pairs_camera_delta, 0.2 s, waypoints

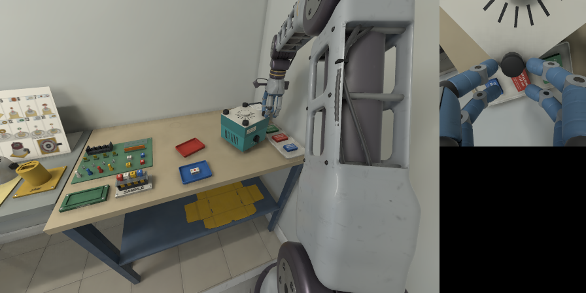R 225 -156 727, 0 78 62, 1 -62 78, 32, tips 18 -24 147, 18 24 147, -18 23 147, -18 -24 147. Base. Head -19 39. Camera 503, 0 -78 -63

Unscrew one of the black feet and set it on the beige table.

position x=-2 y=+6 z=-7 rotation rx=+0.0 ry=+23.3 rz=+18.1 grip=-1 thumb thumb_x=+0 thumb_y=+0 thumb_z=-1 index index_x=+0 index_y=+0 index_z=-1 middle middle_x=+0 middle_y=+0 middle_z=+0 ring ring_x=+0 ring_y=+0 ring_z=+0
